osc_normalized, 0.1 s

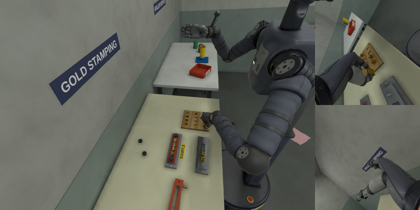R 433 -82 1457, 5 98 17, 98 -8 20, 96, tips 15 -12 123, 21 106 124, 4 106 125, -13 107 122, -28 104 102. L 329 85 932, 34 -2 -94, 7 100 0, 4, tips 15 -32 124, 17 -58 126, 6 -45 63, -10 -42 56, -22 -42 50. Base. Camera 396 820 1726, 23 -73 -65, -97 -23 -9

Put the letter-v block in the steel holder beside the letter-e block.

[0.000, 0.000, 0.000, 0.000, 0.000, 0.000, -1.00, 0.000, 0.000, 0.000, 0.000, 0.000, 0.000, 0.000, 0.000, 0.000, 0.000, 0.000, 0.000, 0.000, 0.000, 0.000, 0.005, 0.061, 0.000, 0.005, 0.000, 0.209, 1.00, 0.000, 0.000, 0.000, 0.000, 0.000, 0.000, 0.000, 0.000, 0.000, 0.000, 0.000, 0.000, 0.000, 0.000, 0.000, 0.000, 0.000, 0.000]
